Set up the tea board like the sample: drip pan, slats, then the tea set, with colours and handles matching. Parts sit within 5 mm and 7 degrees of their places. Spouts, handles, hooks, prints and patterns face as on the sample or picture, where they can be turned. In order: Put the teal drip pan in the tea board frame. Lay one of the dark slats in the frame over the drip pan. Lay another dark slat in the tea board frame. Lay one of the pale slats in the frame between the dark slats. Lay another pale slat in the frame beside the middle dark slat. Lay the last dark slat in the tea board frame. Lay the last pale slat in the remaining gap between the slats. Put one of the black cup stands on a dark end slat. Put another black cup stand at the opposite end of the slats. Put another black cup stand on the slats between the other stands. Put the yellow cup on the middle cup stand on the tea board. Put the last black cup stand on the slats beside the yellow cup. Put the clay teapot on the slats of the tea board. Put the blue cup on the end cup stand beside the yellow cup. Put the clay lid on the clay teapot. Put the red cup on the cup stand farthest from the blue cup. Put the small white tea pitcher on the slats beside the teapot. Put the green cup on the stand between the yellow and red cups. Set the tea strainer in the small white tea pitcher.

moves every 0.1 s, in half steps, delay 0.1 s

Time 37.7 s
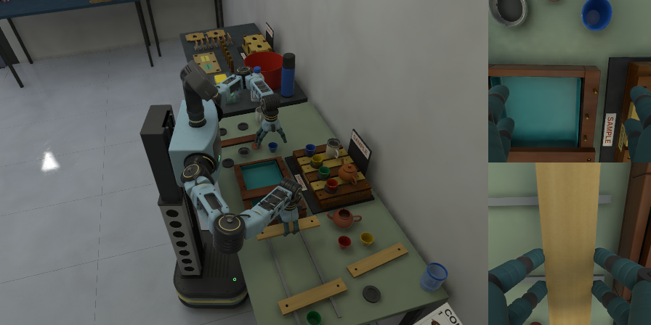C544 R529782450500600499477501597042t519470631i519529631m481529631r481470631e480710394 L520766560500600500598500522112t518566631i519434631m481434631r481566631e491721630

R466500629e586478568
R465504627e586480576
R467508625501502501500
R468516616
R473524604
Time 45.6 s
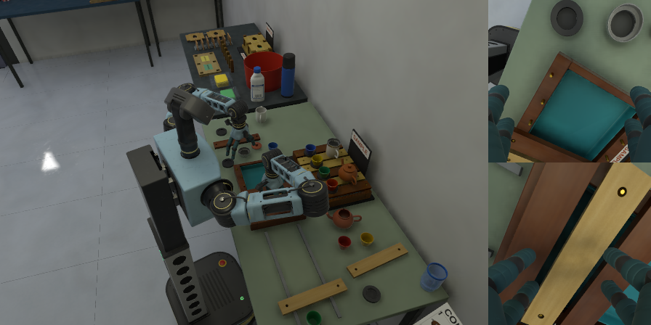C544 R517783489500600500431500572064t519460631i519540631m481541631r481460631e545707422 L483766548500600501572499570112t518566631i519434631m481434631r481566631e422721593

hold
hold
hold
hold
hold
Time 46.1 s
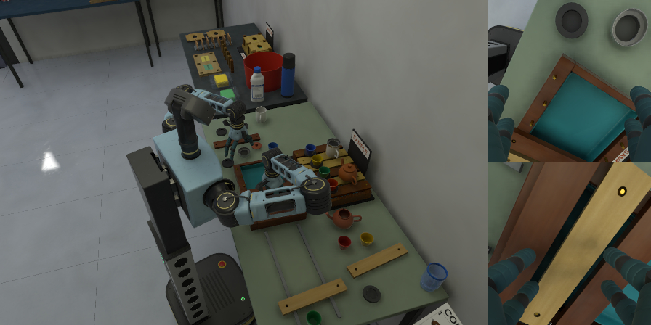C544 R517783490500600500430500571064t519460631i519540631m481541631r481460631e546707422 L483767548500600500571500571112t518566631i519434631m481434631r481566631e421721592

hold
hold
hold
R503500486t500502500i500497500m500497500r500503500 L498502510500496500500t500496500i500505500m500506500r500495500
R511500468500502500500t500503500i500495500m500494500r500506500 L496508525500490500500t500488500i500512500m500513500r500488500
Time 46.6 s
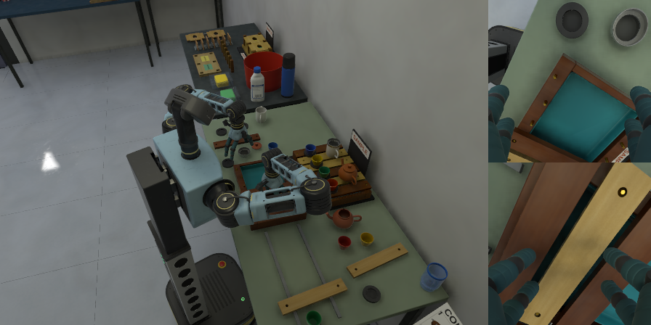C544 R517783490500600500430500571064t519460631i519540631m481541631r481460631e546707422 L483766548500600500571500571112t518566631i519434631m481434631r481566631e421721592

R525498442500506500500t500502500i500498500m500497500r500502500 L494516549500478500500t500488500i500512500r500488500
R536498415500510500500t500504500i500494500m500494500r500506500 L491524570500466500500t500489500i500511500m500512500r500489500
R547498395500514500500t500500499i500501500m500501500r500499500 L490532593500454500500t500489500i500511500m500512500r500489500
R551500381500516500500t500500499i500501500e462512361 L489536607501446499500t500489500i500511500m500512500r500489500
R552500374499516499500t500499500e447516356 L488538614501442499500t500489500i500511500m500510500r500489500
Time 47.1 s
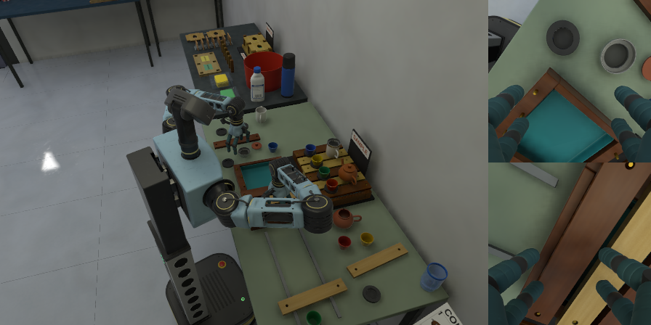C544 R524783475500600501434499575056t519463631i519536631m481536631r481464631e544708406 L482771562500600499554501584083t519549631i519450631m481451631r481550631e412721591

R550500371499516499500i500501500 L486538618503440500500t500496500i500504500m500505500r500496500
R548500369497516500500 L485540620501440501500t500497500i500504500m500504500r500496500
R546500369497518500500 L487542620503438500500t500498500i500503500m500503500r500497500
R544500368497518500500 L487544620503438500500t500494500i500508500m500509500r500492500
R541500367497518500500 L489548616501440499500t500499500i500502500m500502500r500498500
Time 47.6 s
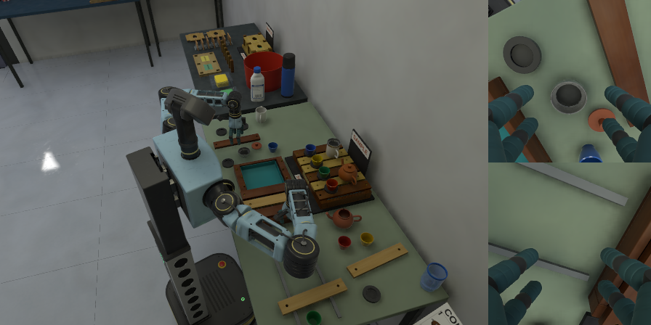C544 R536783448500600501444499583058t519463631i519537631m481538631r481463631e529714375 L479780587500600499512501599066t519541631i519458631m481460631r481542631e403722590

R537500366497518500500 L490552604501446499500m500499500r500499500
R533500364497516500500e376552435 L490554590501454499500
R525500361497516500500e372552449 L493546566503468500500
R519500361499516499500 L495534542503480500500
R515504359497518500500 L498520521
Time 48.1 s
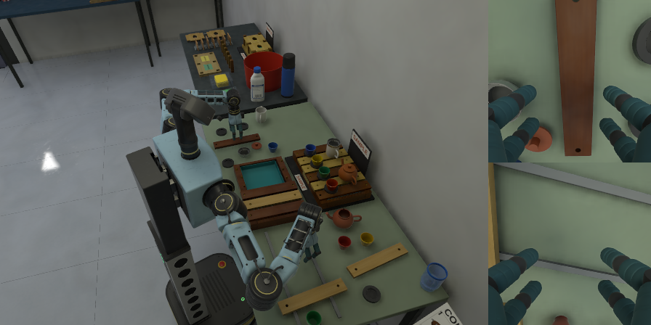C544 R543783420500600501455499589058t519463631i519537631m481538631r481463631e502726357 L477791607500600499478501598064t519540631i519460631m481460631r481540631e403723590

R513510360497518500500e403524486
R514522370497516500500e422516492 L499502501
R514530385497512500500e439512496
R512534413497508500500e463506498
R508530441
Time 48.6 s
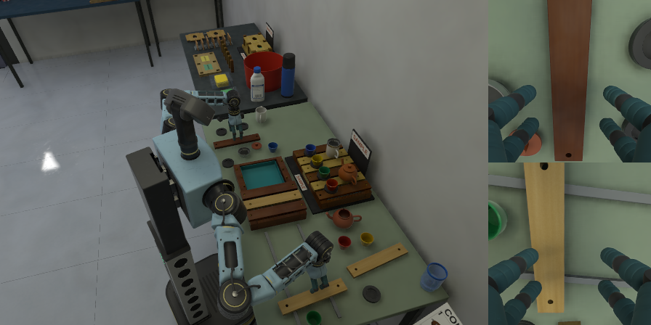C544 R547787393500600501465499594058t519463631i519537631m481538631r481463631e482731354 L477793609500600500475500597064t519540631i519460631m481460631r481540631e404724590

R506520468
R501510486499502499500
hold
R499500499
hold
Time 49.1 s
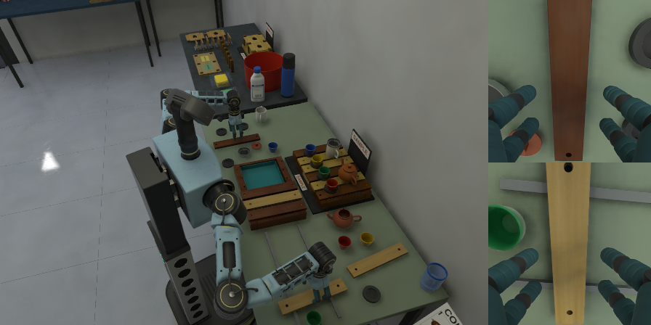C544 R548791387500600501466499594058t519463631i519537631m481538631r481463631e479731353 L477793609500600500475500597064t519540631i519460631m481460631r481540631e404724590

hold
R499514499
R499528499
R499542499497500500500
R499548499e510504502
R499546499
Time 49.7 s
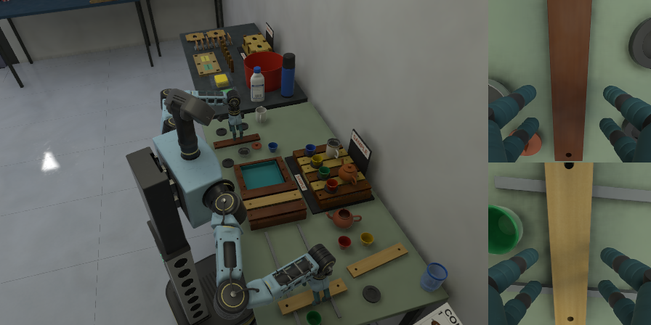C544 R548795387500600500466500594058t519463631i519537631m481538631r481463631e480731353 L477793609500600500475500597064t519540631i519460631m481460631r481540631e404724590

R496538498
R497524500
R497510500
hold
hold
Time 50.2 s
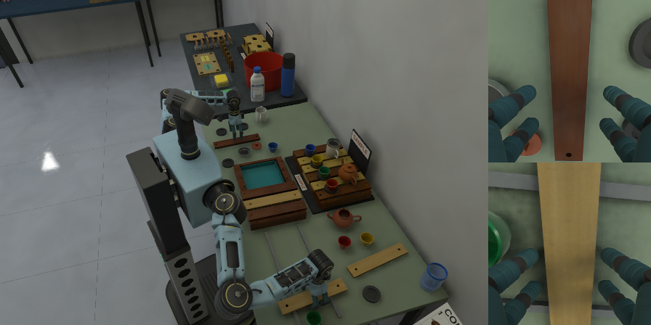C544 R548802387500600499467501594058t519463631i519537631m481538631r481463631e481731354 L477793609500600500475500597064t519540631i519460631m481460631r481540631e404724590

R499500499t500506500i500494500m500494500r500506500
R499502499t500512500i500488500m500488500r500512500
Rt500512500i500488500m500488500r500512500
Rt500502500i500496500m500496500r500503500
Rt500504499i500492498m500493499r500506499
R499498499t500508498i500486496m500487497r500512497
R499486499t500510497i500485496m500485496r500515496
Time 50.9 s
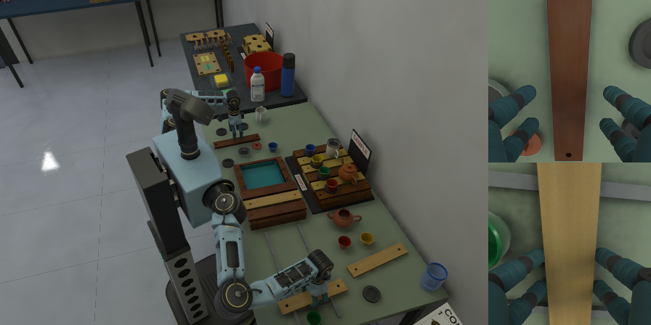C544 R548802387500600499466501594044t519470631i519530631m481530631r481470631e481731354 L477793609500600500475500597064t519540631i519460631m481460631r481540631e404724590

R499466501r500514497
R497438508m500487497e492502500
R495416521e497502500
R492408548e514500501
R489416577501502501500e535496500
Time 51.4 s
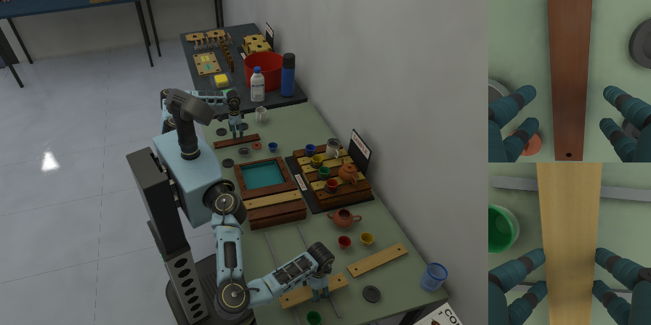C544 R548791389500600499467501594042t519471630i519530631m481529631r481471631e480731354 L477793609500600500475500597064t519540631i519460631m481460631r481540631e404724590

R485440606e559490503
R485466622501504501500e579484506
R481484631e593478513
R477494635500504500500
R474498635
